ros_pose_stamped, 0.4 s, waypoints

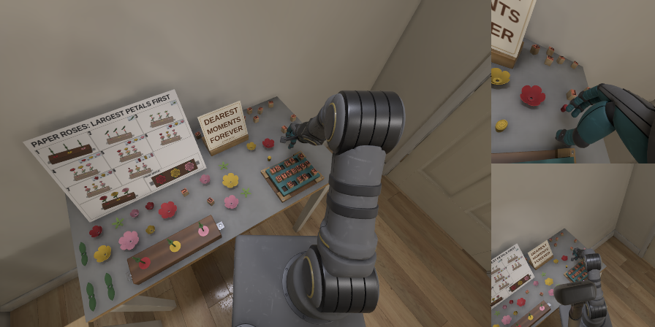R 539 3 68, 1 13 -99, 100 -3 1, 31, tips 13 17 105, 20 61 106, 6 61 105. Base. Head 1 57. Camera 10 160 737, 54 1 -84, 1 -100 0
pose: {position: {x: 0.5394, y: 0.0028, z: 0.0683}, orientation: {x: -0.716, y: -0.695, z: -0.051, w: 0.043}}
gripper: {position: 0.0313}
thumb: {thumb_x: 0.0126, thumb_y: 0.0174, thumb_z: 0.1047}
index: {index_x: 0.0200, index_y: 0.0612, index_z: 0.1060}
middle: {middle_x: 0.0057, middle_y: 0.0614, middle_z: 0.1054}
base: {forward: 0.0000, left: 0.0000, turn_left: 0.000}
head: {pan: 0.014, tilt: 0.999}

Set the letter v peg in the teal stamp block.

pose: {position: {x: 0.6465, y: -0.0224, z: 0.0602}, orientation: {x: -0.877, y: -0.473, z: -0.078, w: 0.039}}
gripper: {position: 0.0312}
thumb: {thumb_x: 0.0127, thumb_y: 0.0175, thumb_z: 0.1047}
index: {index_x: 0.0200, index_y: 0.0612, index_z: 0.1059}
middle: {middle_x: 0.0056, middle_y: 0.0618, middle_z: 0.1057}
